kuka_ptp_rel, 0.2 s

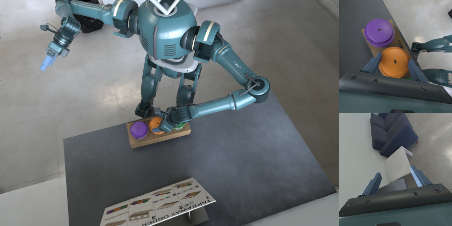R joints 94 87 -71 136 -126 89 -65, 430 -398 331, 73 -36 -58, -67 -47 -57, 80. L joints 97 56 -114 116 -69 42 -44, 399 117 112, 1 -59 -80, -100 -2 0, 72. Torso joints 383. Base. Camera 831 368 1080, -45 -20 -87, -40 92 0

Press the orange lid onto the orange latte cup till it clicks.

L: PTP_REL {A1 0.61, A2 0.11, A3 0.21, A4 0.34, A5 0.11, A6 0.53, A7 0.48}
L: GRIP(71.5)
